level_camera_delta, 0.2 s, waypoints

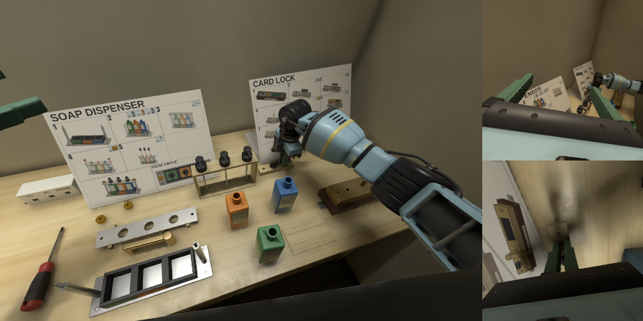R 156 521 460, 1 100 0, 29 0 -96, 8. L -328 130 253, 55 7 83, 82 14 -55, 110. Base. Head -7 48. Camera 551, 0 74 67, 100 0 0

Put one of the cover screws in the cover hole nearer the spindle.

R500496500500500500499 L500500500 B500500500
